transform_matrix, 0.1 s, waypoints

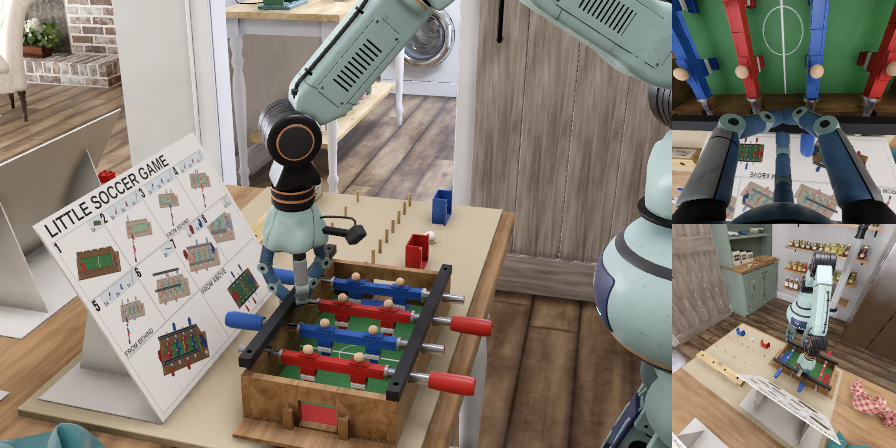R 523 194 111, 2 -9 -100, 58 81 -6, 8, tips 0 -9 144, 6 1 145, -19 9 146. Base. Camera 190 1185 661, 25 -89 -39, -97 -26 -2
matrix: -0.816 0.578 0.015 0.523 0.575 0.814 -0.087 0.194 -0.063 -0.062 -0.996 0.111; gripper: 0.008; thumb: 0.000 -0.009 0.144; index: 0.006 0.001 0.145; middle: -0.019 0.009 0.146
base: 0.000 0.000 0.000

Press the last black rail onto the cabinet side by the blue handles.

matrix: -0.816 0.578 0.015 0.523 0.575 0.814 -0.087 0.193 -0.063 -0.062 -0.996 0.103; gripper: 0.016; thumb: 0.000 0.001 0.138; index: -0.028 -0.003 0.120; middle: 0.017 -0.007 0.119
base: 0.001 0.000 0.000
